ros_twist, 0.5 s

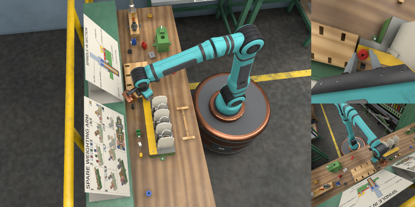R 641 -175 905, -11 -1 -99, -9 100 0, 35. Camera 975 459 2227, -24 -38 -89, -85 53 0

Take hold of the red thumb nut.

twist: {linear: {x: 0.000, y: 0.001, z: 0.001}, angular: {x: 0.00, y: 0.00, z: 0.58}}
gripper: {position: 0.025}
